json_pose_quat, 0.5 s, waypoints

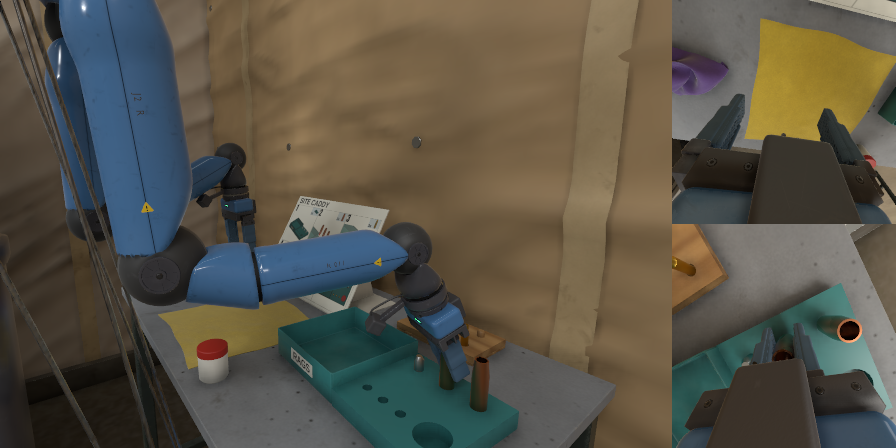R 486 -363 66, 40 -14 -91, -34 -94 0, 25. L 382 216 171, 9 0 -100, 0 -100 0, 94. Base. Camera -5 -685 399, 60 78 -18, 79 -61 0
{"right": {"position": [0.486, -0.363, 0.066], "rotation": [0.038, 0.962, -0.168, 0.212], "gripper": 0.025}, "left": {"position": [0.382, 0.216, 0.171], "rotation": [0.000, -0.999, 0.000, -0.043], "gripper": 0.094}, "base": [0.000, 0.000, 0.000]}

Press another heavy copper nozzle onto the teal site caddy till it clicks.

{"right": {"position": [0.486, -0.363, 0.058], "rotation": [0.038, 0.962, -0.168, 0.213], "gripper": 0.000}, "left": {"position": [0.381, 0.216, 0.172]}}
